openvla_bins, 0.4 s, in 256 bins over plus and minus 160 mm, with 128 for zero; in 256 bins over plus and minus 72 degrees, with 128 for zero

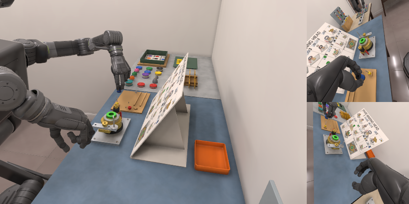R -204 109 540, -4 86 50, 82 -26 51, 22, tips 15 28 125, 24 65 125, 6 65 126, -10 40 66, -21 39 59. L -161 -73 979, -3 86 50, -41 -47 78, 14, tips 16 -31 124, 23 -60 125, 6 -61 125, -10 -42 56, -22 -42 51. Base. Camera 533, 3 -87 -50

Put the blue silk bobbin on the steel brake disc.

128 128 128 128 128 128 58 128 128 128 128 128 128 128 128 128 128 128 128 128 128 128 133 139 65 128 127 128 1 128 128 128 128 128 128 128 128 128 128 128 128 128 128 128 128 128 128
